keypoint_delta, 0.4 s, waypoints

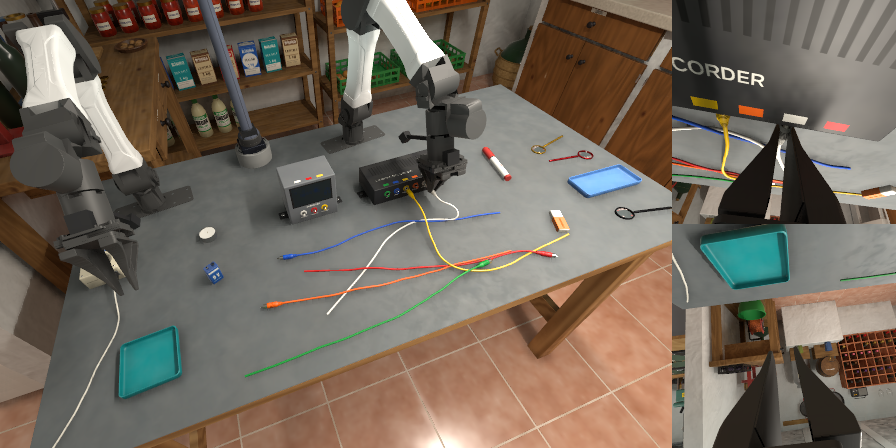R -363 445 294, 32 65 -69, 90 3 44, 19. L 202 561 627, 12 94 -32, 94 0 33, 9. Camera 599, -4 73 68, 100 6 0

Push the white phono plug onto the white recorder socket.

R500500500500501500500501500 L498500504491500497509500503
